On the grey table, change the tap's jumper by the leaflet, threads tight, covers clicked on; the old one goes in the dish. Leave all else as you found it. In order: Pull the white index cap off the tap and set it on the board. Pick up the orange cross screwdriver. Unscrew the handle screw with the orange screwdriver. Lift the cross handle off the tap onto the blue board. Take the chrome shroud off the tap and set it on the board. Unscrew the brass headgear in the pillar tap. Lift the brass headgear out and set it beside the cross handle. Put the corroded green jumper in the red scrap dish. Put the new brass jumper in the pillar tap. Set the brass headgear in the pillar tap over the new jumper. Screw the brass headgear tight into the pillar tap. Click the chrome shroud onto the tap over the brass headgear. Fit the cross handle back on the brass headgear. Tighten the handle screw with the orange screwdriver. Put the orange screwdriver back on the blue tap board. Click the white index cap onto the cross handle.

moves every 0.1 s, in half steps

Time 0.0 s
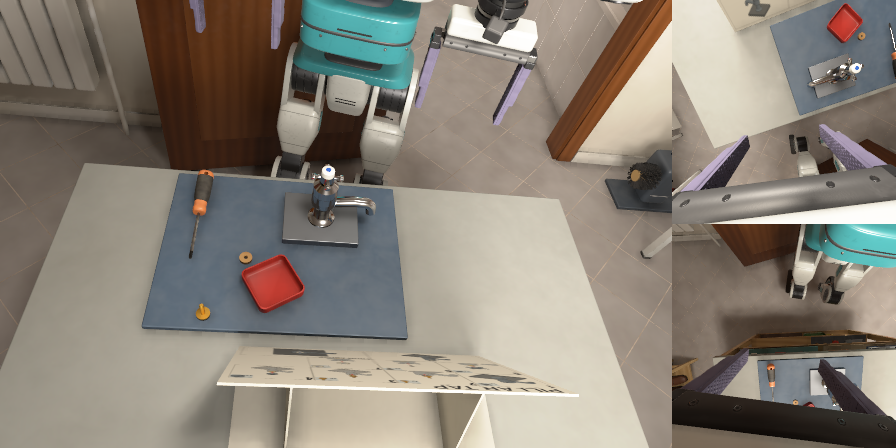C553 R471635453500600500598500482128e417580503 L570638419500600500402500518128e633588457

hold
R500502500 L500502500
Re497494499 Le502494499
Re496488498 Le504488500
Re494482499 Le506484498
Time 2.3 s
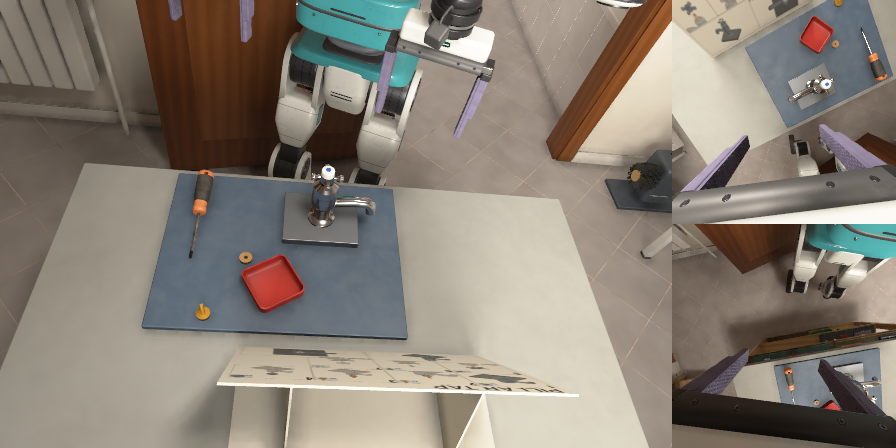C553 R456635459500600500594500466128e408572517 L548638410500600500406500534128e618581436

R499500503 B515499435
B514499440
R500500500 B512500450
B509500464
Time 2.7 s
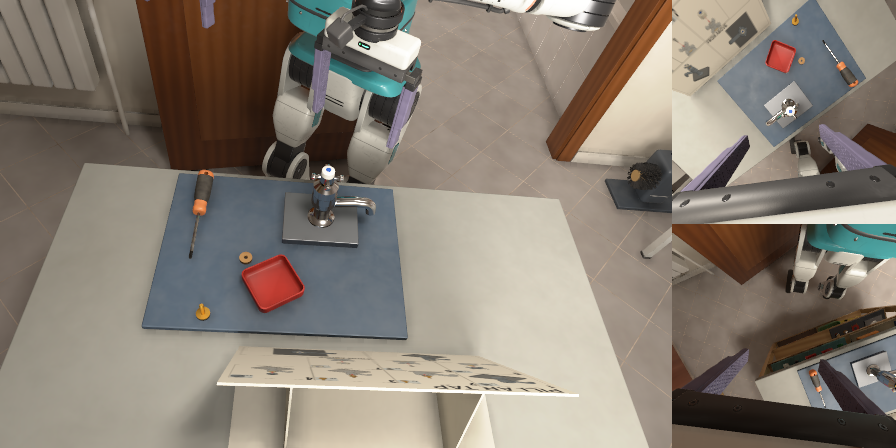C553 R441635470500600500586500449128e404572535 L522638404500600500414500551128e596581417

B505500480
L503498501 B503500497
R503498498 L504498500 B509500516
B521500534
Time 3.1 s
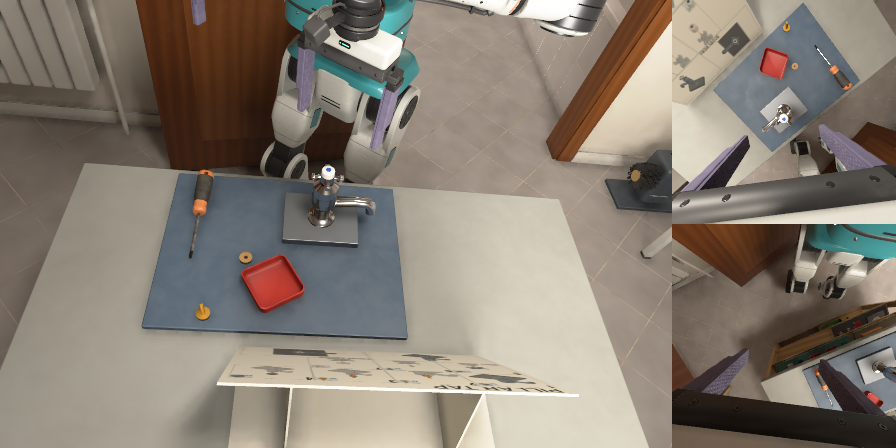C553 R439635469500600500585500448128e403572535 L519638402500600500415500552128e593581413

L501504494 B531501549
R498504494 L500504496 B537502558
B539502560
B536502556
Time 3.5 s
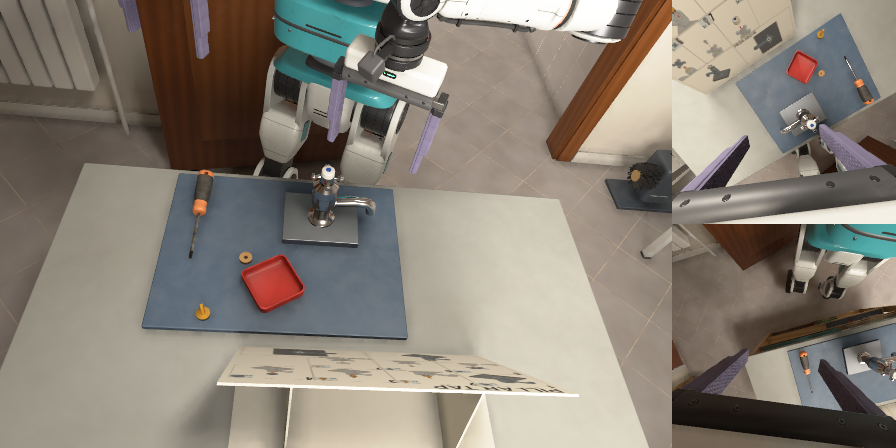C553 R443635440500600500593500463128e397572499 L534638388500600500407500537128e604581412

B529501546
B519501530
B508500512
R499498506 L498498504
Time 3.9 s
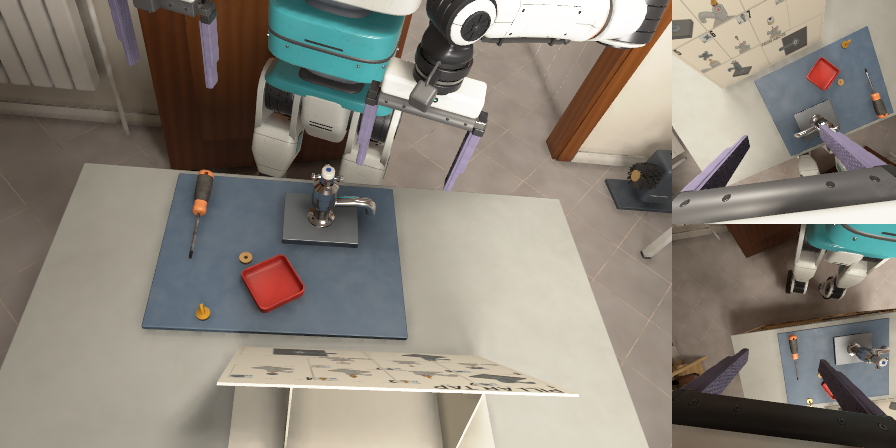C553 R448635423500600501596500472128e396572478 L543638380500600500404500528128e611581412

hold
hold
R501500497
hold
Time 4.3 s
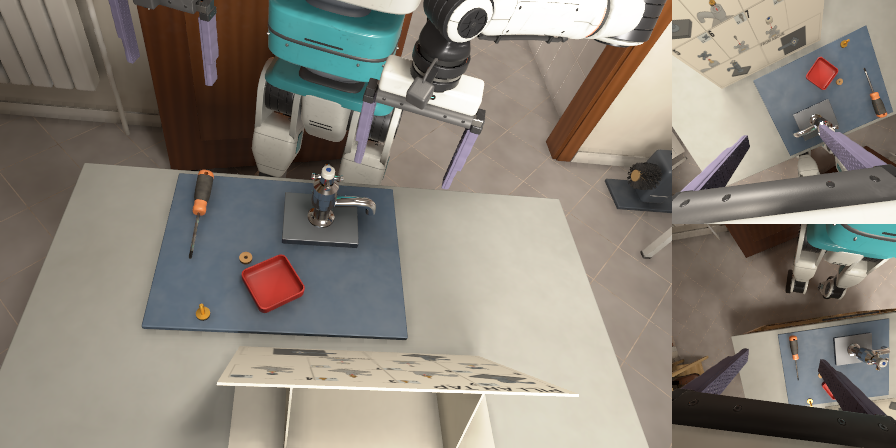C553 R448635424500600500596500472128e396572479 L543638381500600500404500528128e611581412

hold
hold
R502508496498506494460 L490504506500496500460
R507518493496514486460 L476510518500492500460
R513532487493526474460 L453520535500486500460
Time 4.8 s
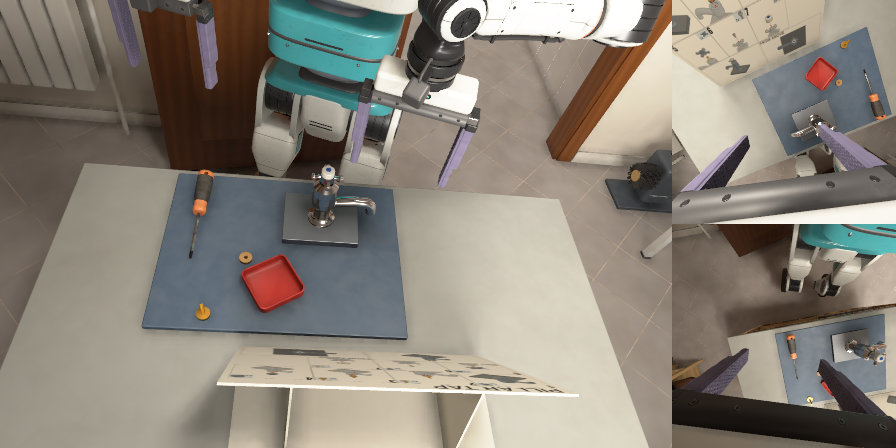C553 R448637423505600498594495467128e395574480 L540639383500600500403500525128e609581411

R519544481490540459500 L434528549500480500500
R525554472489554445460 L419534559500476500460
R528560466489564435472 L416540561500474500460e437492479
R531560463491568430500 L429550553501478502460
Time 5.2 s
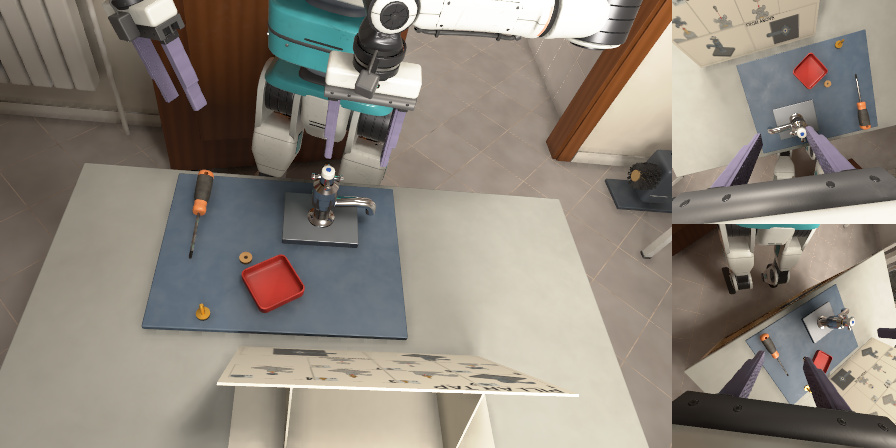C553 R454648417539590482566459437061e386588492 L524647395501600500400501507069e598580406

R532558465491568430500 L448558541501484502473
R532554468490564433500 L472552523501490502500
R528552473492560436500e495544555 L490538506
R519550478494558442500 L498520501
